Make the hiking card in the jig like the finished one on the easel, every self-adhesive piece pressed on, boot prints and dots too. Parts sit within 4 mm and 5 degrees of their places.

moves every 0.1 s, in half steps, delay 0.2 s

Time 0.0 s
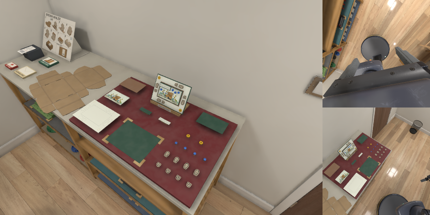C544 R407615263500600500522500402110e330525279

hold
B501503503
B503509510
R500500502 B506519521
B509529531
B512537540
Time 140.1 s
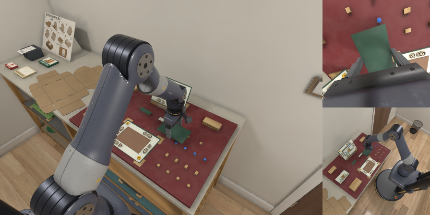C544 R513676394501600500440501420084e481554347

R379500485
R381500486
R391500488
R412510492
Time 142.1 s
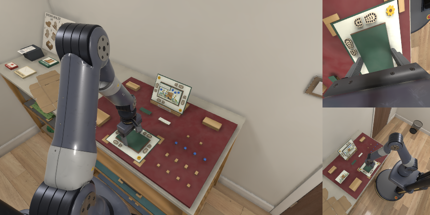C544 R466684389500600500440500420084e457549353

hold
R500500498500500500510
R500498498500500500504
hold
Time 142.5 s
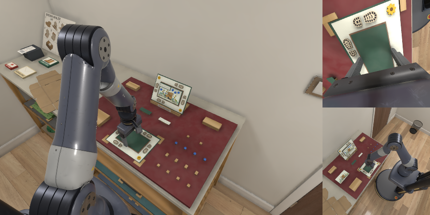C544 R466685389500600500440500420084e457550354

hold
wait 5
R502500496
hold
hold
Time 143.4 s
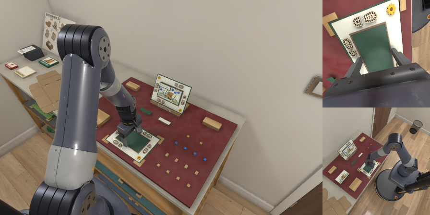C544 R466685389500600500440500420088e457550354

hold
R500492498
R498486498
R493488489
R485492479
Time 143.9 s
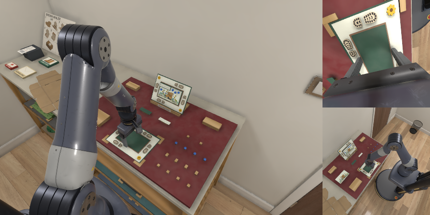C544 R466685389500600500440500420088e457550353

R478494466
R473498460
R476502464
R484504475
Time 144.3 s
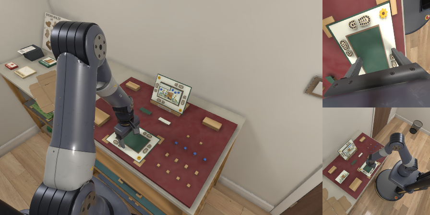C544 R463683385500600500440500420088e455547351

R491508485
R496510496
R500512498
R500512498
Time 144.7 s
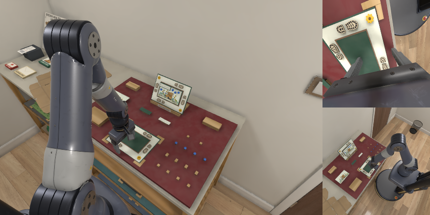C544 R459684380500600500440500420088e453546350

R500510498500500500500
hold
hold
R500496498
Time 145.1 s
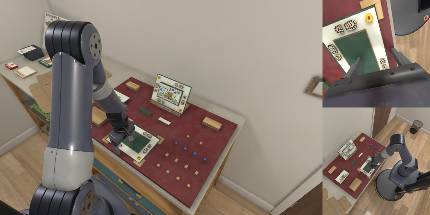C544 R459685380501600501440502420088e453547351

R500484498
R502474498
R500470500
R495468518
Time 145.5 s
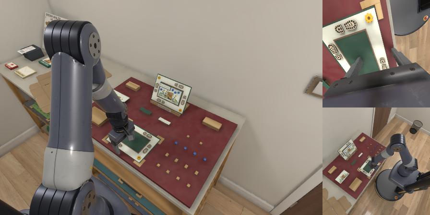C544 R458684380501600501440501420088e453546350

R487468541500500500503
R479480575
R471492604
R466496618
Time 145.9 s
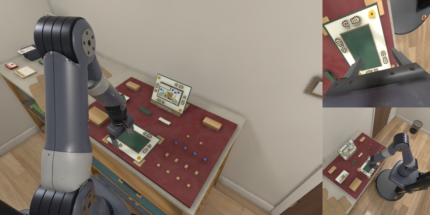C544 R457677384501600500440500420091e451543346

R466496620
R466498620
R466498620
R464496620
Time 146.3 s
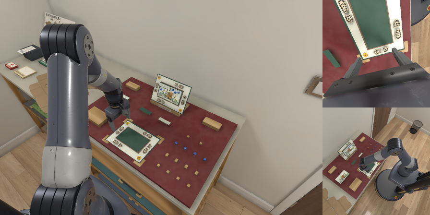C544 R450676409501600500440500420091e447551356

R466496618
R466496620
R468496618
R470498606
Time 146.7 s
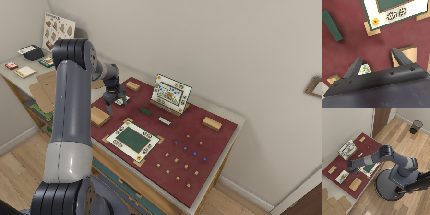C544 R442676436501600499440500420091e442566368

R476502589
R481506565
R490510531
R497508512
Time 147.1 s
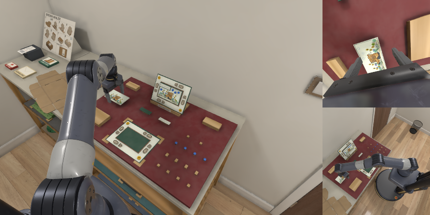C544 R435676459501600499440500420091e439589379

hold
R500498500
hold
hold
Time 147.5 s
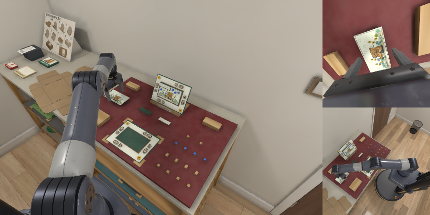C544 R434678463501600500440500420091e438598382

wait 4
R502506500
R504514502
R504514500
R502508500
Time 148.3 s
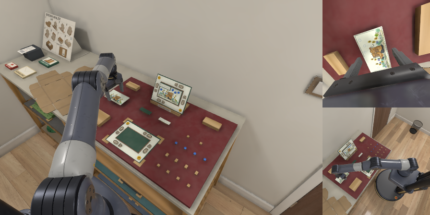C544 R434679464501600500440500420091e438599382

R500504498
R500504496
hold
hold
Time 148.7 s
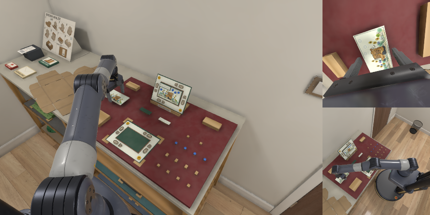C544 R434681464501600500440500420091e438601382

R500498498500500500483
hold
hold
hold
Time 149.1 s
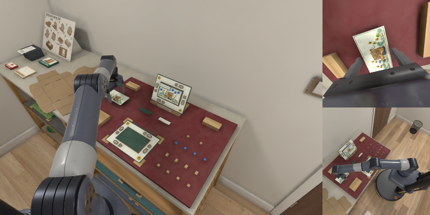C544 R434682464501600500440500420087e438602382

hold
R500498498500500500496
hold
hold
hold
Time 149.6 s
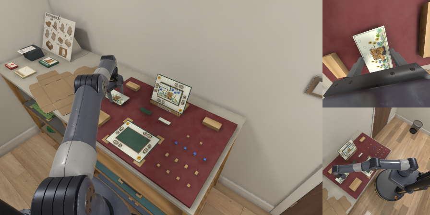C544 R434682464501600500440500420077e438602382

R500488496
R503478492
R512474469
R524478440
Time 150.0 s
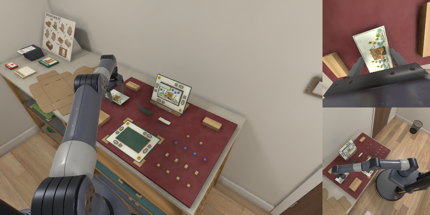C544 R434680464501600500440500420077e438601382

R536482414
R541492399
R544498391500500500500
R546498387
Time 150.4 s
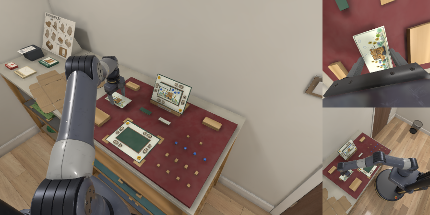C544 R441677450501600501440501420077e441581376

R548496381
R548498381
R548498383
R546498385
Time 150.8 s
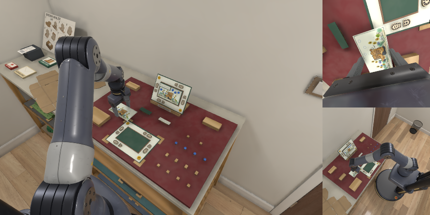C544 R451676426500600501440501420077e446561365

R546498385
R546498387
R537508408
R524520438
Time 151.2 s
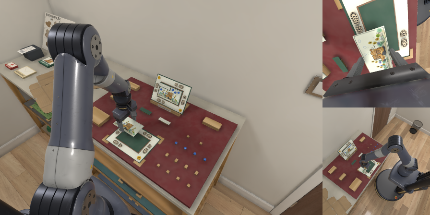C544 R461676401500600501441501420077e452549354

R514526465
R505524486
R500516498
R500506500
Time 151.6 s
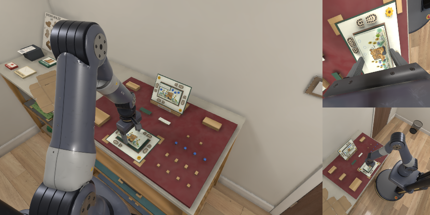C544 R466681389500600500440501420077e456547350

hold
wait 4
R500502498
R500506498
R500508498
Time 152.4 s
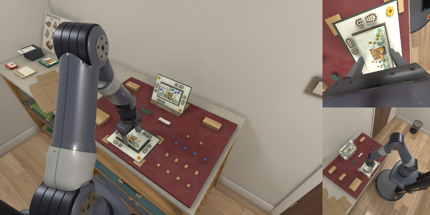C544 R466682389501600500440501420077e457548352

R500508498
R500506498
R500504498
hold
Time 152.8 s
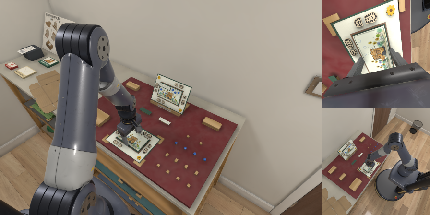C544 R466684389501600500440501420077e457549353

R500500498500500500510
R500498498500500500504
hold
hold
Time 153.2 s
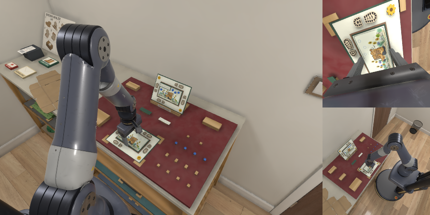C544 R466685389501600500440501420080e457550353

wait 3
R502494498
R500490496
R495490490
R487492481
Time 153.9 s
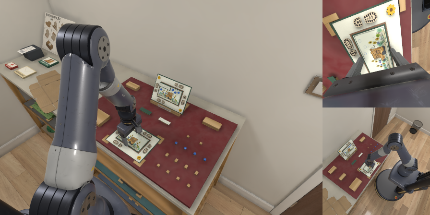C544 R466684389501600500440501420081e457549353

R478494470
R475498462
R476502466
R484504475
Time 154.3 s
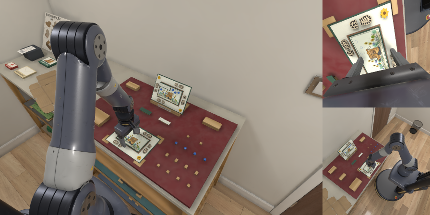C544 R463683386501600500440501420081e455547351

R493506485
R498508494
R500510498
R500510500
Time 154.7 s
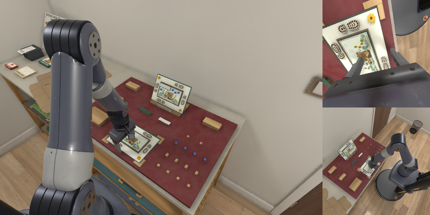C544 R459684380501600500440501420081e453546350

R500508500
hold
R500508500498500502500
hold
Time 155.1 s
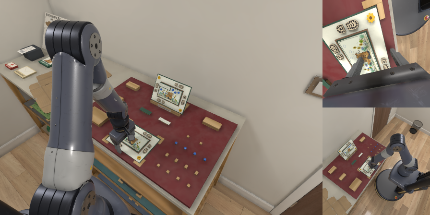C544 R459685380501600501440501420081e453547351

hold
R500496498
R500484500
R500476500
R504476506
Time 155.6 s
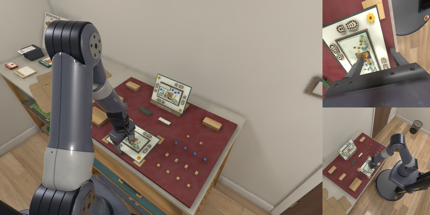C544 R459685380501600501440501420081e453547351

R512478531
R522480562500500500460
R532488588500500500460
R539494605500500500461
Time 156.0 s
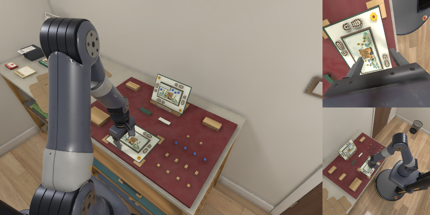C544 R460680384500600500440500420081e453545348

R540496611
R538496609
R538496611502500500500
R538496609
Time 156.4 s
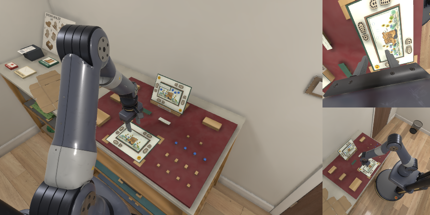C544 R468678406500600499440500420048e457552356

R535500599
R530506582
R517510549
R507510521
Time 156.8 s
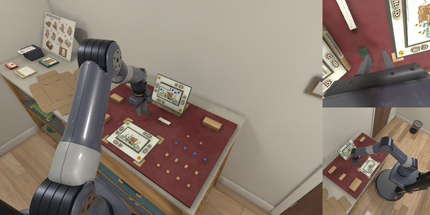C544 R476678429500600499440500420036e461565366

R502506504
hold
hold
hold
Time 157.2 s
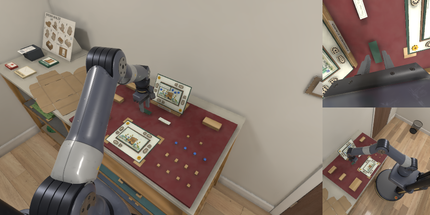C544 R478680436500600500440500420036e462571370

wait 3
R502506498
R502514496
R502516496
R502510498
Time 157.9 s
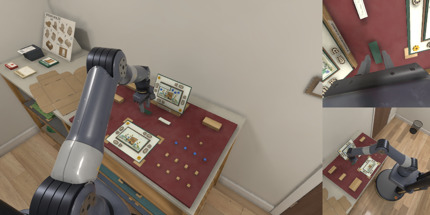C544 R479681436500600500440500420036e462572370

R500506498
hold
R500500496
R500498498500500500484
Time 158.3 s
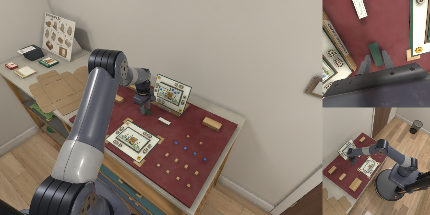C544 R479684436500600500440500420036e462574371

R500498498
hold
hold
hold
